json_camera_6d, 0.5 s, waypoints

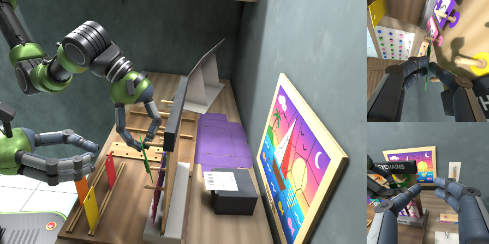R -160 55 462, 98 9 18, 11 51 -85, 22, tips 0 -20 145, 12 19 147, -12 19 146. L -89 45 597, 18 98 4, 97 -19 14, 0, tips 0 8 145, 12 -6 147, -12 -6 147. Base. Camera 614, 9 -86 -50
{"right": {"position": [-0.160, 0.055, 0.462], "rotation": [0.170, -0.854, -0.492, 0.105, 0.512, -0.853], "gripper": 0.022, "thumb": [0.000, -0.020, 0.145], "index": [0.012, 0.019, 0.147], "middle": [-0.012, 0.019, 0.146]}, "left": {"position": [-0.089, 0.045, 0.597], "rotation": [-0.145, -0.016, 0.989, 0.972, -0.188, 0.139], "gripper": 0.000, "thumb": [0.000, 0.008, 0.145], "index": [0.012, -0.006, 0.147], "middle": [-0.012, -0.006, 0.147]}, "base": [0.000, 0.000, 0.000]}

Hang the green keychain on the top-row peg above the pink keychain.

{"right": {"position": [-0.161, 0.055, 0.461], "rotation": [0.176, -0.851, -0.494, 0.098, 0.514, -0.852], "gripper": 0.022, "thumb": [0.000, -0.020, 0.146], "index": [0.012, 0.019, 0.147], "middle": [-0.012, 0.019, 0.146]}, "left": {"position": [-0.076, 0.048, 0.599], "rotation": [-0.171, -0.023, 0.985, 0.957, -0.240, 0.161], "gripper": 0.000, "thumb": [0.000, 0.002, 0.143], "index": [0.012, -0.001, 0.144], "middle": [-0.012, -0.001, 0.145]}, "base": [0.000, 0.000, 0.001]}
